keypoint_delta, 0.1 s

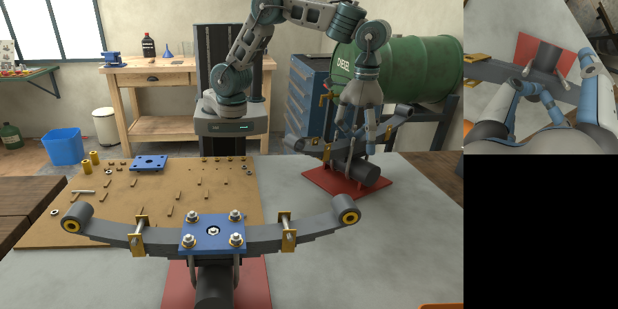R 342 332 743, 0 100 0, 100 0 5, 0, tips 0 -9 153, 98 0 156, 0 9 153, -97 0 156. Base. Camera 487, -1 46 89, 100 2 0

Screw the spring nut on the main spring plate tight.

R501501501500500502500500497t500524482i500500500m500463467r500500500 B500500500
